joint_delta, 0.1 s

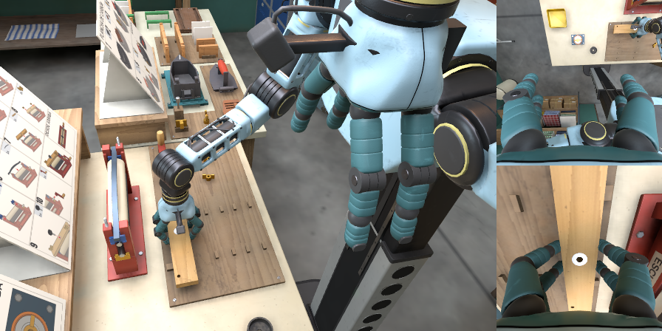R joints 12 8 -36 77 13 -83 30, 406 -101 838, 0 0 -100, 100 4 0, 43, tips 18 -29 130, 19 30 131, -19 30 131, -19 -29 131. L joints 169 72 -120 124 -44 116 -34, 272 282 1418, 0 0 -100, 0 -100 0, 112, tips 19 66 131, 19 -66 131, -19 -66 131, -19 66 131. Torso joints 899. Base. Camera 418 487 1636, -21 -69 -69, -97 22 7

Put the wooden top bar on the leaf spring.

R500515502565511443509485t501528490i500457479m500457479r500541480 L500501500501500500500500 B500500500
